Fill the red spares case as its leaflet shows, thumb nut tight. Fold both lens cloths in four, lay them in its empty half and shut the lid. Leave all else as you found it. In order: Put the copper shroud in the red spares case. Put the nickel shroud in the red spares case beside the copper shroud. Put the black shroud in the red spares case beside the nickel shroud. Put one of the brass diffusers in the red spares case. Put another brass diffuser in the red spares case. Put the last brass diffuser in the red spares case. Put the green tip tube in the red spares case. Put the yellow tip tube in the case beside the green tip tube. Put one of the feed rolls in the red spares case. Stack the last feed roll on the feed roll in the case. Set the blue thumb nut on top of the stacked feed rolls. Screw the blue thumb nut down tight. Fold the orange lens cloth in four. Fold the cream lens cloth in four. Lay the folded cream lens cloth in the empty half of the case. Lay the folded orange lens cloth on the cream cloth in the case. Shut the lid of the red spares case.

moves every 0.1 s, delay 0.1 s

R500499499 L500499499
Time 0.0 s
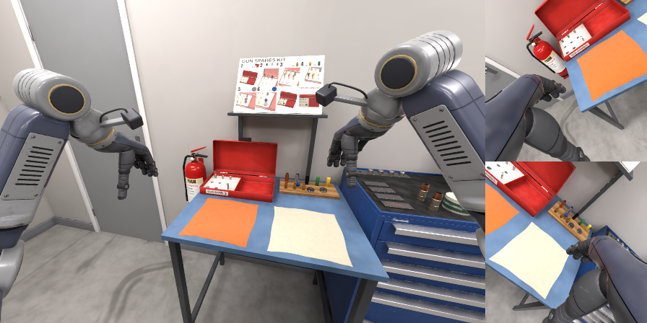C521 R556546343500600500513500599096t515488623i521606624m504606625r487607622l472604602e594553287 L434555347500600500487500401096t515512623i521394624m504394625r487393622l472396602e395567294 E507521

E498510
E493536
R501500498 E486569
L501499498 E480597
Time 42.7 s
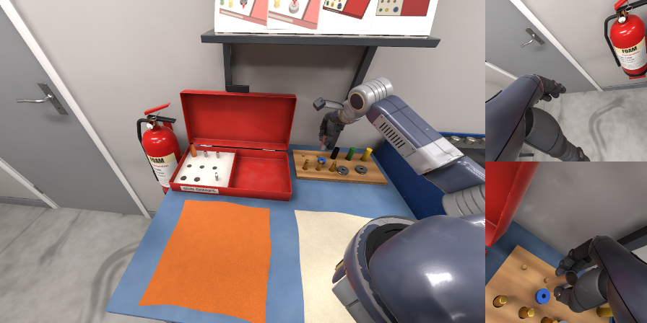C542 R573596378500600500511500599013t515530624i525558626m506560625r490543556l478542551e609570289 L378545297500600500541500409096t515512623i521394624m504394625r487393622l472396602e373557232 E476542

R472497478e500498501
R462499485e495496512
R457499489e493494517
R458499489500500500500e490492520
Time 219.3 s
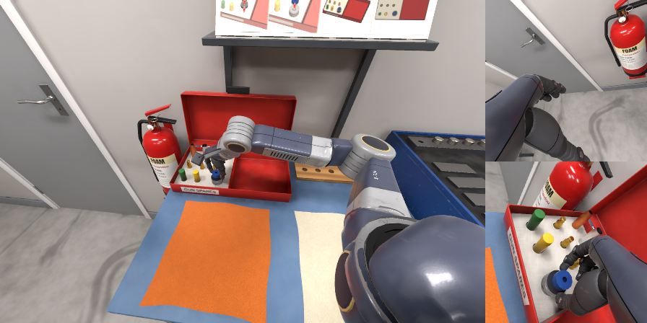C542 R476612352500600500438500578015t502526625i527567626m507545569r490541562l478540556e571572325 L379546297500600500541500409096t515512623i521394624m504394625r487393622l472396602e373558231 E476542

Rt501510500i500491499
Rt507511499i494490497
Rt508510499i493490497
Rt509505500i495492498
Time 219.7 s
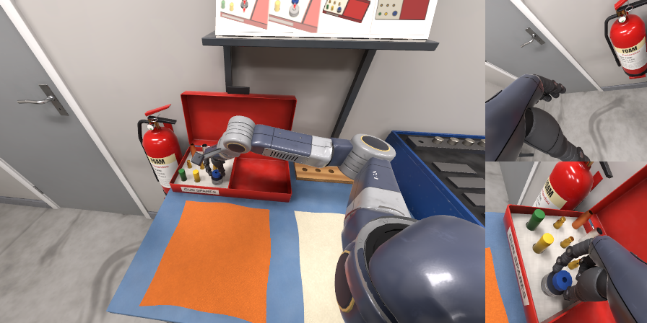C542 R476612352500600500438500578003t499535625i531561625m507545569r490541562l478540556e571571325 L379546297500600500541500409096t515512623i521394624m504394625r487393622l472396602e373558231 E476542

Rt510504500i495493498
Rt510504499i494493497
Rt510504498i492493497
Rt511505498i492493497
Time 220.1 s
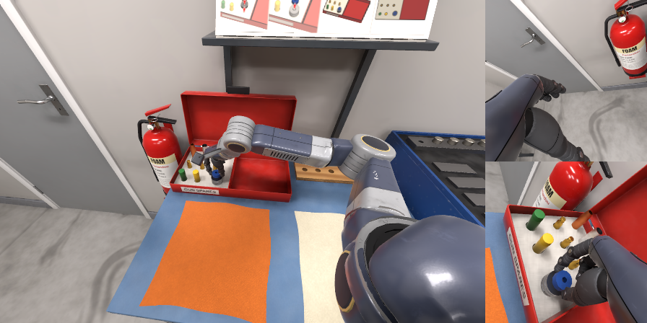C542 R476612352500600500438500578006t503533625i528562626m507545569r490541562l478540556e571572325 L379546297500600500541500409096t515512623i521394624m504394625r487393622l472396602e373558231 E476542

Rt511506498i492492497
Rt511508498i494491497
Rt509509497i496491497
Rt507510497
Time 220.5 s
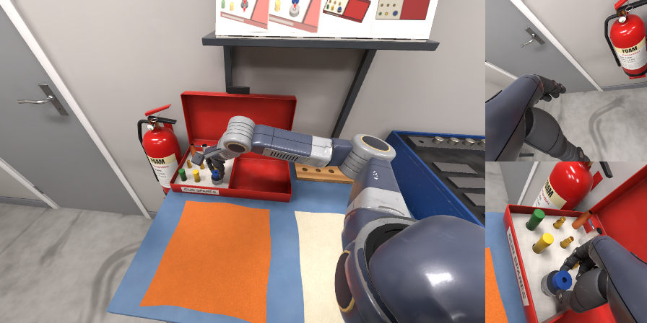C542 R476612352500600500438500578012t511528625i518566626m507545569r490541562l478540556e571572325 L379546297500600500541500409096t515512623i521394624m504394625r487393622l472396602e373558231 E476542

Rt502497500i498502500
Rt502494500i499505500
Rt499495500i500504500
Rt492498500i506501500
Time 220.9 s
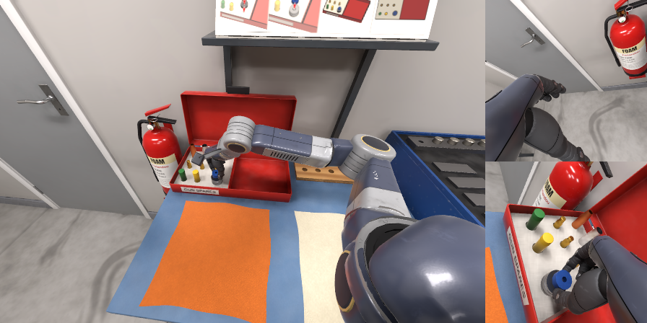C542 R476612352500600500438500578016t516526625i515569626m507545569r490541562l478540556e571572325 L379546297500600500541500409096t515512623i521394624m504394625r487393622l472396602e373558231 E476542

Rt485503500i513497500
Rt483508500i516493500
Rt488509499i511492499
Rt497509499i503491499
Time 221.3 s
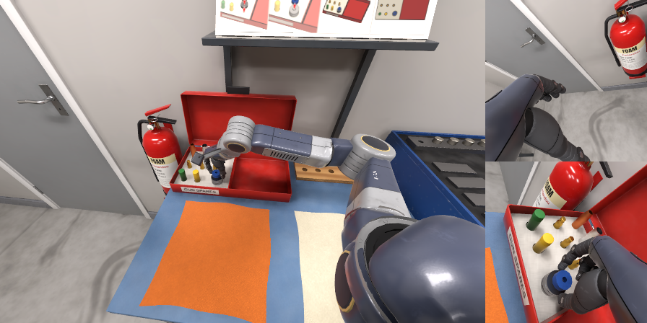C542 R476612352500600500438500578015t502526625i527568626m507545569r490541562l478540556e571571325 L379546297500600500541500409096t515512623i521394624m504394625r487393622l472396602e373558231 E476542

Rt505510499i496490498
Rt509510500i494490498
R501500499t509505500i495493498
Ri495494498
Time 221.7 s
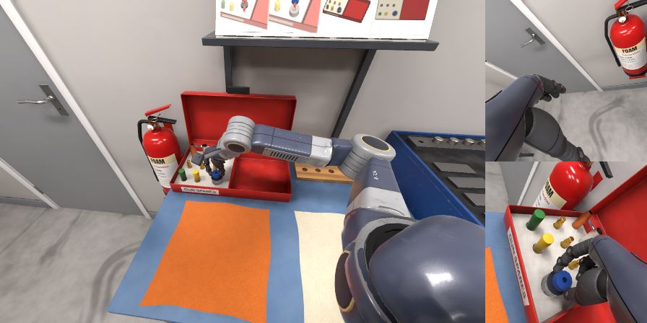C542 R476612352500600500438500578002t500535624i530560625m507545569r490541562l478540556e571571325 L379546297500600500541500409096t515512623i521394624m504394625r487393622l472396602e373558231 E476542

Rt509504499i494494497
Rt510504499i494494497
Rt511504498i493494497
Rt512505498i493493497
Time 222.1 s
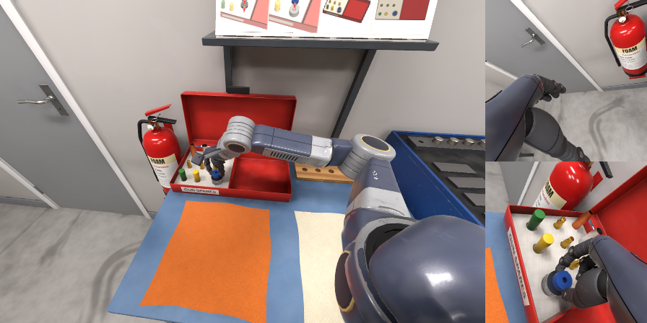C542 R476612352500600500438500578007t503532624i525563625m507545569r490541562l478540556e571572325 L379546297500600500541500409096t515512623i521394624m504394625r487393622l472396602e373558231 E476542

Rt512506498i493492498
Rt511508498i494491498
hold
Rt504498500i498501500
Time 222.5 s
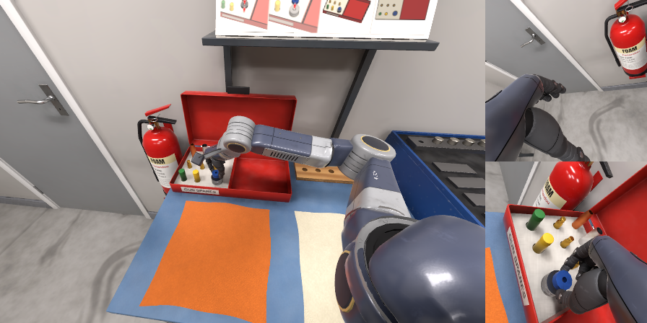C542 R476612352500600500438500578012t512528624i517566626m507545569r490541562l478540556e571572325 L379546297500600500541500409096t515512623i521394624m504394625r487393622l472396602e373558231 E476542

Rt502495500i499504500
Rt501495500
Rt495497500i504502500
Rt488501500i511499500
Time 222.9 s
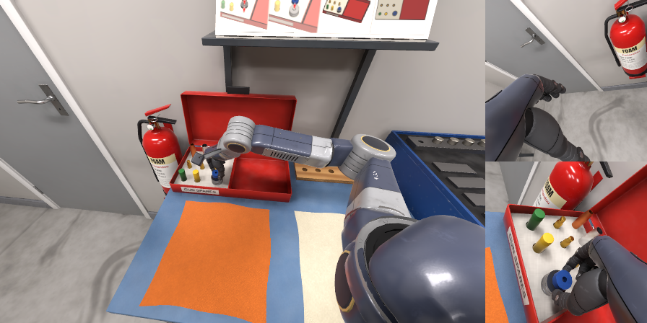C542 R476612352500600500438500578018t516524624i515570626m507545569r490541562l478540556e571572325 L379546297500600500541500409096t515512623i521394624m504394625r487393622l472396602e373558231 E476542

Rt483506500i516494500
Rt485509499i514492499
Rt494509500i506492499
Rt503510499i498491498
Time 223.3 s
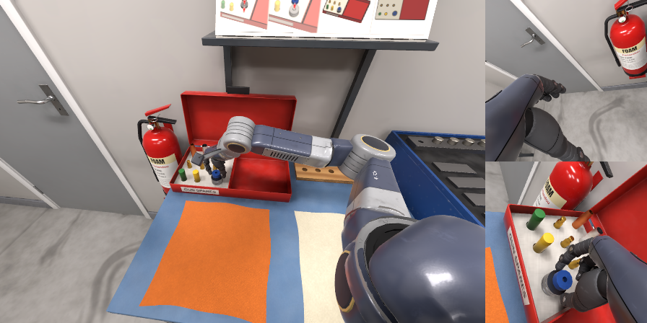C542 R476612352500600500438500578010t497530624i532564625m507545569r490541562l478540556e571572325 L379546297500600500541500409096t515512623i521394624m504394625r487393622l472396602e373558231 E476542

Rt508511500i494490498
Rt509506500i494492498
hold
Rt509504499i495493497
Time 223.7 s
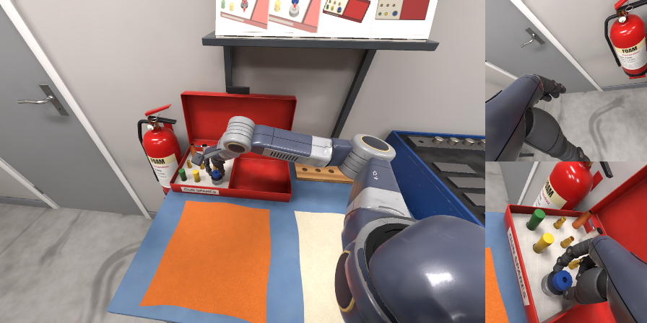C542 R476612352500600500438500578003t500535625i530560625m507545569r490541562l478540556e571572325 L379546297500600500541500409096t515512623i521394624m504394625r487393622l472396602e373558231 E476542

Rt510504499i494494498
Rt511504498i492494497
Rt512505498i492494497
Rt512507498i492492497
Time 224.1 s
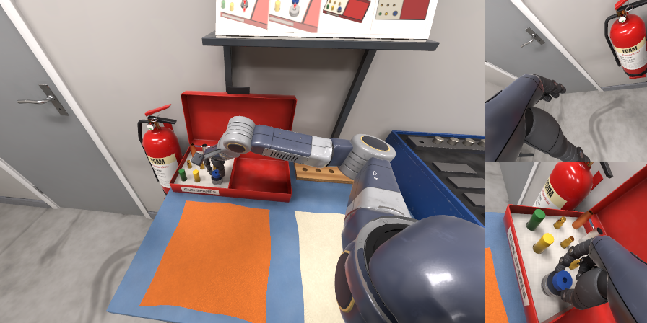C542 R476612352500600500438500578009t505530624i524564626m507545569r490541562l478540556e571572325 L379546297500600500541500409096t515512623i521394624m504394625r487393622l472396602e373558231 E476542

Rt511508497i493491497
Rt510510497
Rt505500500i498500500
Rt503497500i500502500
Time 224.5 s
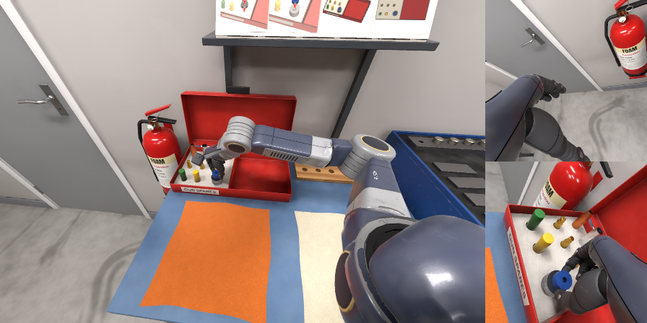C542 R476612352500600500438500578014t514527624i515567625m507545569r490541562l478540556e571572325 L379546297500600500541500409096t515512623i521394624m504394625r487393622l472396602e373558231 E476542

Rt502496500i500504500
Rt498497500i501502500
Rt491499500i508500500
Rt484504500i514496500
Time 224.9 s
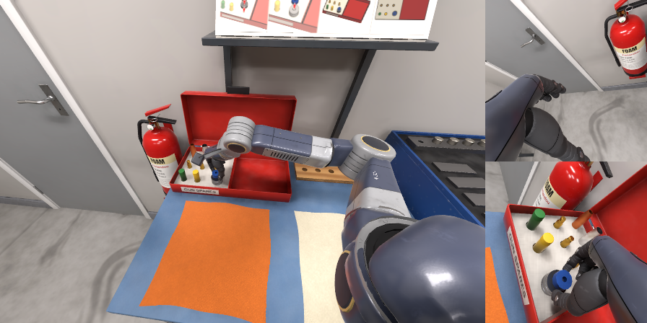C542 R476612352500600500438500578019t516524624i515571625m507545569r490541562l478540556e571572325 L379546297500600500541500409096t515512623i521394624m504394625r487393622l472396602e373558231 E476542

Rt483508500i515492500
Rt489509499i509491499
Rt499510500i501491499
Rt507511499i496490498
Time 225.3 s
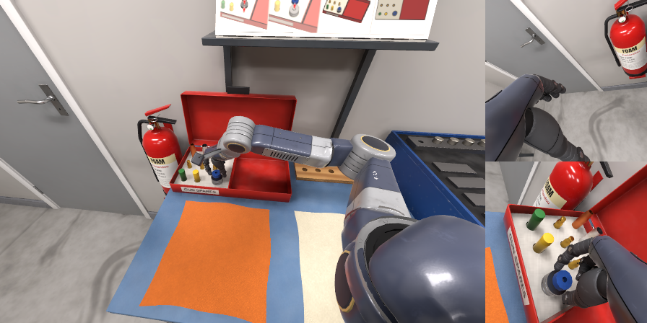C542 R476612352500600500438500578010t497530625i532563626m507545569r490541562l478540556e571572325 L379546297500600500541500409096t515512623i521394624m504394625r487393622l472396602e373558231 E476542

Rt509510499i494490497
Rt509505500i495492498
Rt509504500i494493498
Rt510504499i494494497
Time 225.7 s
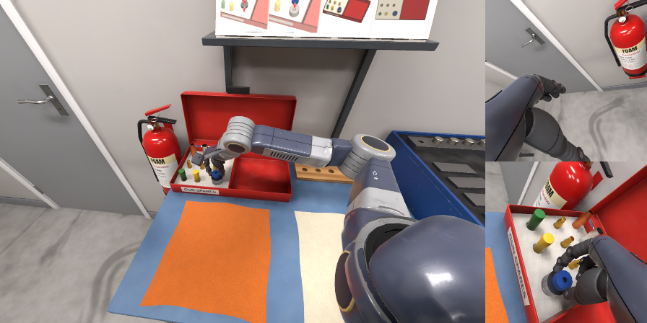C542 R476612352500600500438500578002t500535624i530560625m507545569r490541562l478540556e571572325 L379546297500600500541500409096t515512623i521394624m504394625r487393622l472396602e373558231 E476542

Rt510504499i492494497
R501500499t511505498i492493497
Rt511506498i492492497
Rt511507497i493491497
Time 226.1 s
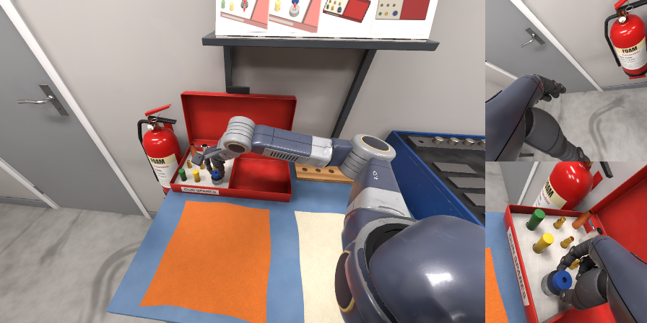C542 R476612352500600500438500578009t506531625i524565626m507545569r490541562l478540556e571572325 L379546297500600500541500409096t515512623i521394624m504394625r487393622l472396602e373558231 E476542

Rt510509497
hold
Rt503498500i498501500
Rt502495500i499504500
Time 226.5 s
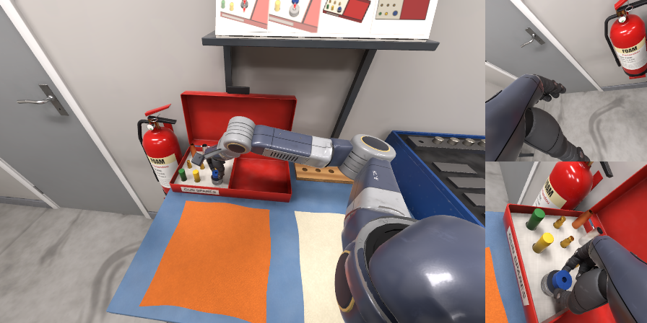C542 R476612352500600500438500578012t515528624i515566625m507545569r490541562l478540556e571572325 L379546297500600500541500409096t515512623i521394624m504394625r487393622l472396602e373558231 E476542

Rt500495500i499504500
Rt494497500i505502500
Rt486502500i512498500
Rt483507500i516494500
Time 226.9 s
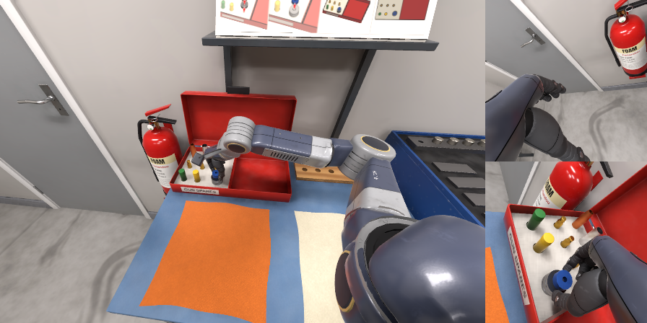C542 R476612352500600500438500578019t514524624i516570625m507545569r490541562l478540556e571572325 L379546297500600500541500409096t515512623i521394624m504394625r487393622l472396602e373558231 E476542

Rt487509500i513492500
Rt496509500i505491499
Rt504510499i497490498
Rt508511499i493489497
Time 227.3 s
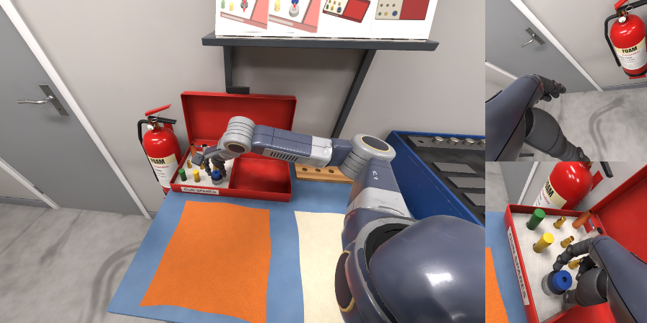C542 R476612352500600500438500578005t498533625i532561625m507545569r490541562l478540556e571572325 L379546297500600500541500409096t515512623i521394624m504394625r487393622l472396602e373558231 E476542

Rt508505500i494493498
Rt508504500
Rt509504500i495494498
Rt510504499i494494498
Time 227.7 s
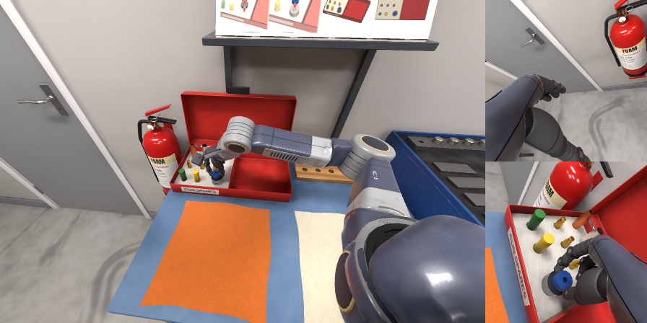C542 R476612352500600500438500578003t501534624i529560625m507545569r490541562l478540556e571572325 L379546297500600500541500409096t515512623i521394624m504394625r487393622l472396602e373558231 E476542

Rt511504498i493494497
Rt511505498i492494497
Rt512507498i493493497
Rt511508497i494492497
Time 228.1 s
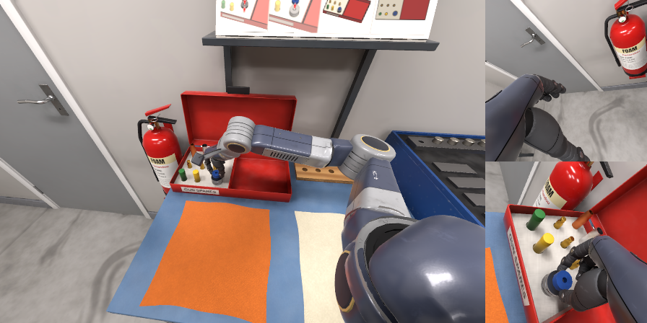C542 R476612352500600500438500578010t507530624i523564626m507545569r490541562l478540556e571572325 L379546297500600500541500409096t515512623i521394624m504394625r487393622l472396602e373558231 E476542

hold
Rt504499500i497500500
Rt502496500i498503500
Rt501495500i499504500
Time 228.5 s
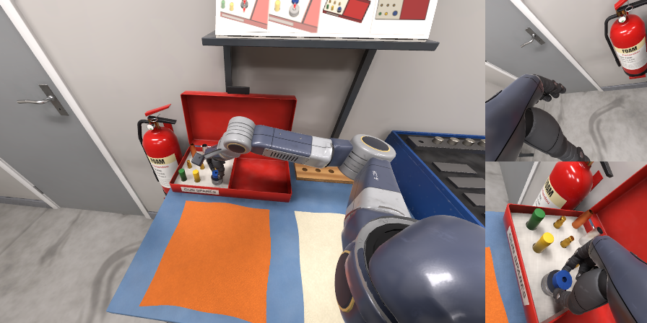C542 R476612352500600500438500578013t515528624i515567625m507545569r490541562l478540556e571572325 L379546297500600500541500409096t515512623i521394624m504394625r487393622l472396602e373558231 E476542

Rt497496500i503503500
Rt489500500i509500500
Rt484505500i515495500
Rt484509500i515492500
